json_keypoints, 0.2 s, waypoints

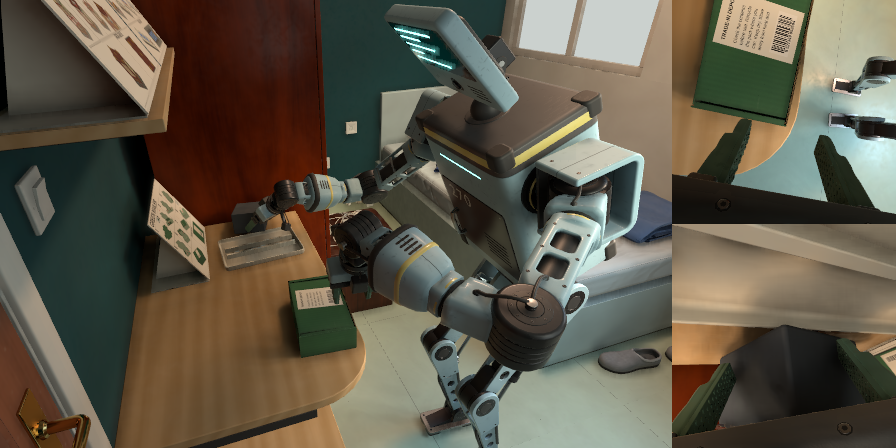R 588 -538 804, 40 -58 -71, 82 58 -1, 95. L 468 105 928, -4 -33 -94, -99 10 1, 60. Base. Camera 709 795 1517, -25 -84 -49, -95 31 -3
{"right": {"points": [539.9, -469.3, 889.2, 540.9, -571.8, 804.1, 635.1, -505.2, 803.2]}, "left": {"points": [472.9, 145.1, 1041.3, 428.4, 109.2, 928.4, 508.0, 101.2, 928.0]}, "base": [0.0, 0.0, 0.000]}

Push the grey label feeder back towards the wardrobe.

{"right": {"points": [546.2, -482.6, 889.4, 556.2, -584.5, 804.6, 644.2, -511.4, 804.3]}, "left": {"points": [473.0, 145.0, 1040.3, 428.4, 109.2, 927.5, 508.0, 101.1, 927.0]}, "base": [0.0, 0.1, 0.000]}
